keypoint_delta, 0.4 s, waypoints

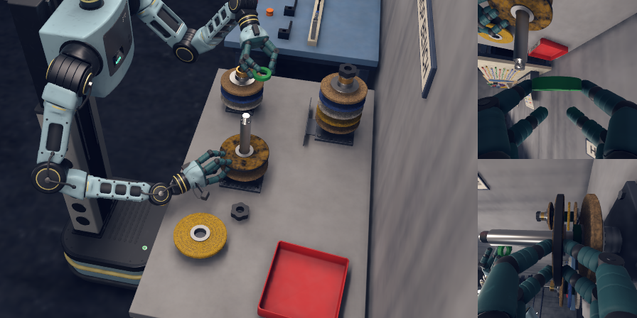R -14 1190 1112, 85 -12 51, 10 99 6, 5, tips 19 -10 130, 19 11 130, -19 11 130, -19 -10 130. L 93 971 1275, 28 49 -83, 95 0 32, 50, tips 19 32 131, 19 -34 131, -19 -20 129, -19 20 129. Base. Camera 1291, 2 73 69, 100 -2 0

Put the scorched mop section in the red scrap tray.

R500454500500497500500487500t500526484i500460470m500460470r500537471 L499499499486501496515501505t500486497i501523495m500507498r500493498 B500501500
